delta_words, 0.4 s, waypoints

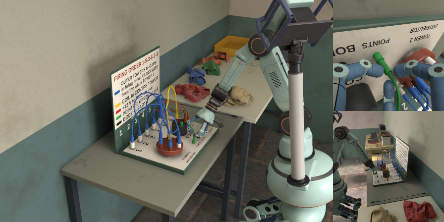R 143 977 1596, -51 79 -33, -65 -61 -45, 20, tips 0 -17 132, 15 9 133, -16 10 133. Base. Camera 1048, 0 47 89, 100 0 0

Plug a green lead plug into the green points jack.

R right 12 up 14 away 9 open 2t500498500i501500500m499500500
